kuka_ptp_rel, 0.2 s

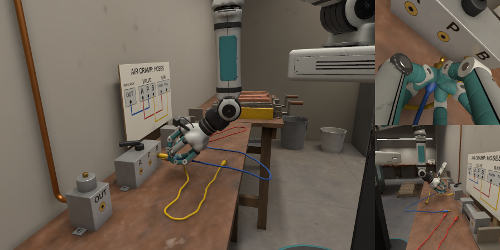R joints -44 61 121 18 -50 109, 487 329 66, 68 33 -66, 23 -95 -24, 6, tips 0 -10 139, 6 -2 137, 5 7 138, -4 13 141, -11 -11 141. Torso joints 812. Base. Camera -12 891 380, 58 -77 -27, -80 -60 -4

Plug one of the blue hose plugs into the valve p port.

PTP_REL {A1 -2.37, A2 1.03, A3 -3.40, A4 6.23, A5 2.19, A6 -1.11}
GRIP(10.6)
